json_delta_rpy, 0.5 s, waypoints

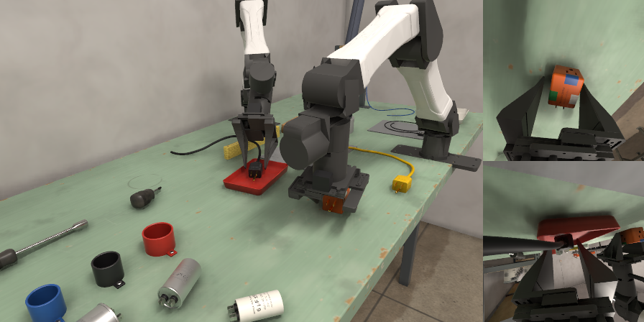R 410 -6 29, 67 36 -65, -47 88 0, 46. L 441 218 14, -11 -5 -99, -19 98 -3, 66. Camera 998 486 360, -68 -62 -39, -66 75 -6

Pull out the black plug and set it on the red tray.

{"right": {"position": {"x": -9.8, "y": -9.1, "z": 34.2}, "rotation": {"roll": -0.1, "pitch": 0.1, "yaw": 0.0}, "grip": 0.99}, "left": {"position": {"x": -5.5, "y": 2.0, "z": 20.3}, "rotation": {"roll": -0.1, "pitch": 0.2, "yaw": 0.3}, "grip": 1.00}}
